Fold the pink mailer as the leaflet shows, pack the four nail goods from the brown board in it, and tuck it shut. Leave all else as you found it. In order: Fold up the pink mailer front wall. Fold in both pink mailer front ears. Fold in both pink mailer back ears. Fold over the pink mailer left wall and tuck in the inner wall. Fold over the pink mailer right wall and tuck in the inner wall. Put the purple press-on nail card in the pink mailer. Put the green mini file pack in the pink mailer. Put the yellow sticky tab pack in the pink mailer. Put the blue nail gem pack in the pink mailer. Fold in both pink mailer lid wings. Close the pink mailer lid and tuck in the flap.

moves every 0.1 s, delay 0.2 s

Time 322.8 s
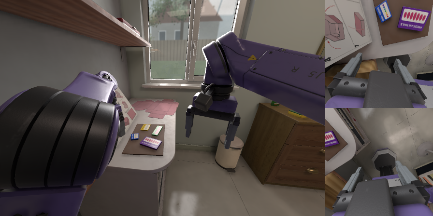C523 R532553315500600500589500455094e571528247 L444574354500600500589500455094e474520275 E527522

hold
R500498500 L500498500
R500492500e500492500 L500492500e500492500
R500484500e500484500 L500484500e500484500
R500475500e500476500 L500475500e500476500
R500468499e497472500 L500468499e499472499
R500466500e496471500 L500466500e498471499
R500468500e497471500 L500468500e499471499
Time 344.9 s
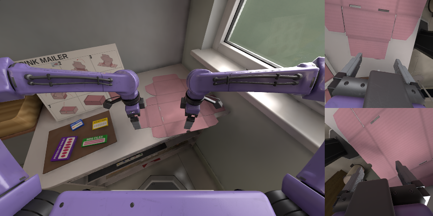C552 R530612321500600500517500599094e599531281 L470612321500600500518500402094e401532281 E500552

R494501493503486500488 L549501552500498500495e555509535
R493501492503485500500 L551501553501498500500e556515534
R492501491503485500493 L551501553501497499496
R492501491503485500500 L551501554
R493501491502485500487 L551501554501497499490
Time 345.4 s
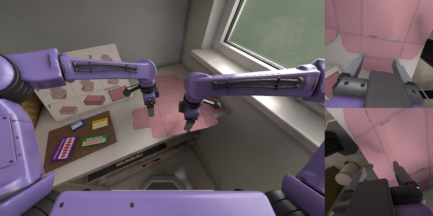C552 R527612318500600503499497600073e599532281 L486613339499600499520499402080e418533292 E500552

R493501491502485500500 L551501555
R493501492502485501500 L548501551501498499500
R494500493502489501500 L536501537501498499500
R497500496
hold
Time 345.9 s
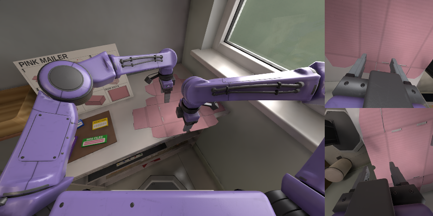C552 R525613315498600507479493598060e600532282 L505613360500600499524499403070e444544302 E500552

hold
L500500501501500500500
hold
R500501501 L501503501
R500508500e500505504 L501518500
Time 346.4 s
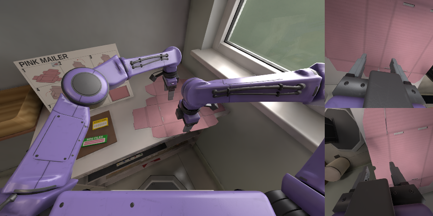C552 R524612314498600508475492597060e600533282 L509613363500600500525500403070e452549303 E500552

R500517500e499508507 L501535500
R500524500e498510510 L500541500
R501525500e498509509 L500536500
R501519500e498507507 L500523500
Re499504504
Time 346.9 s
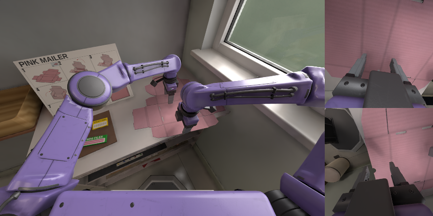C552 R524617314498600507476492597060e600534283 L509623363500600500525500403070e452552304 E500552

hold
hold
hold
hold
hold
hold
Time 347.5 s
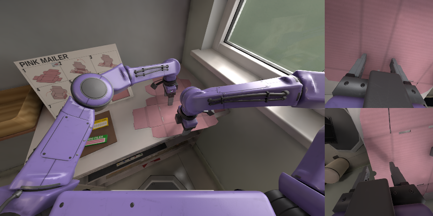C552 R524621315498600508476492597060e600536286 L509625364500600500525500403070e452554305 E500552

hold
R500500502
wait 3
R500506501500500499500
R499511502
R499513503
R499512504
R499507506
R498504508
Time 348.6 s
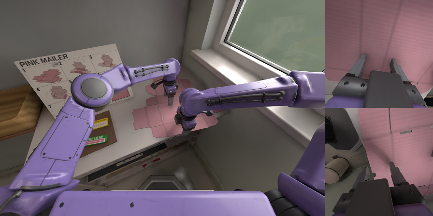C552 R524624315499600508475492597060e598537287 L509625364500600500525500403070e452554305 E500552

R498501508
R498500506
R499496506
R499490506
R498484508e503497496
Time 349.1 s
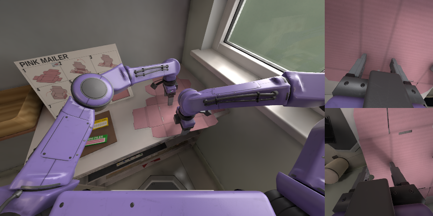C552 R524625317499600507475493597061e597537288 L509625364500600500525500403070e452554305 E500552

R498479510
R497477513
R496476516
R495479518
R495483519
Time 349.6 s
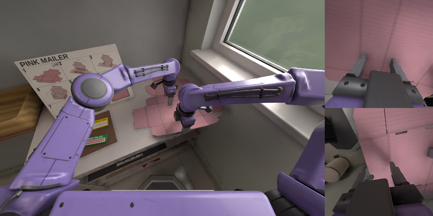C552 R523620318499600506475494597062e597536287 L509625364500600500525500403069e452554305 E500552

R496489516
R497494513
hold
R498502506
R500508499
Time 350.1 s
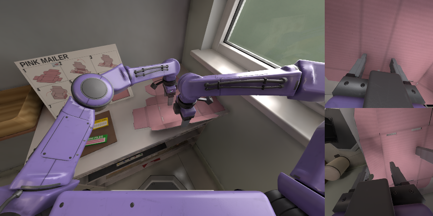C552 R522613322499600506475494597062e596534287 L509625365500600500525500403069e452554305 E500552

R502516491
R504525486e508508500
R504530484
R503524488
hold
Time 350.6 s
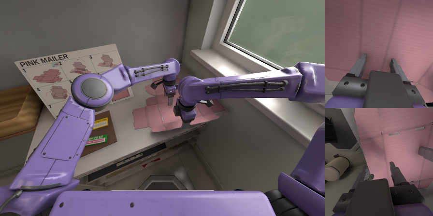C552 R523617318499600507475493597061e598535287 L509625364500600500525500403069e452554305 E500552

hold
hold
hold
R500501501
hold
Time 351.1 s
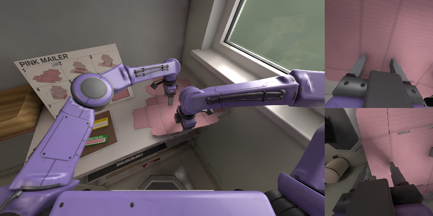C552 R524622316499600508476492597060e599536286 L509625364500600500525500403069e452554305 E500552

R500501501
hold
R500502501
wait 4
R500501503
R499502505
R499503508
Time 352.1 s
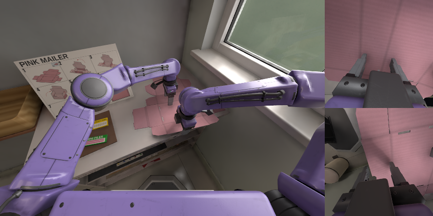C552 R524622316499600508476492597060e599536287 L509625364500600500525500403069e452554305 E500552

R498502509
R498498509
R498492509
R497484513
R496479517
